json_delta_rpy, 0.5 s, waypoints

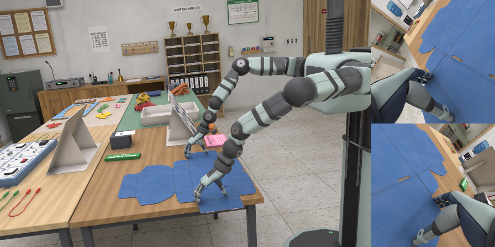R 623 -223 796, -8 -1 -100, 100 5 -8, 81, tips 13 -11 103, 18 90 104, 3 93 105, -11 90 102. L 620 206 797, -7 2 -100, -100 6 8, 81, tips 13 10 103, 18 -90 104, 3 -93 105, -11 -90 102. Base. Camera 747 1166 1355, -6 -96 -27, -99 9 -10

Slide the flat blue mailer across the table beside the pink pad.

{"right": {"position": {"x": -64.0, "y": 0.2, "z": -0.5}, "rotation": {"roll": 0.0, "pitch": 0.6, "yaw": 0.0}, "thumb": {"thumb_x": -0.1, "thumb_y": 0.4, "thumb_z": 0.1}, "index": {"index_x": 0.1, "index_y": -0.9, "index_z": 0.3}, "middle": {"middle_x": 0.4, "middle_y": -3.7, "middle_z": -0.1}}, "left": {"position": {"x": -63.7, "y": -0.1, "z": -0.4}, "rotation": {"roll": -0.1, "pitch": 0.8, "yaw": 0.0}, "thumb": {"thumb_x": 0.6, "thumb_y": 0.2, "thumb_z": -0.2}, "index": {"index_x": -0.7, "index_y": 0.7, "index_z": 0.2}, "middle": {"middle_x": -0.3, "middle_y": 3.7, "middle_z": 0.8}, "ring": {"ring_x": 0.1, "ring_y": 0.9, "ring_z": 0.0}}}
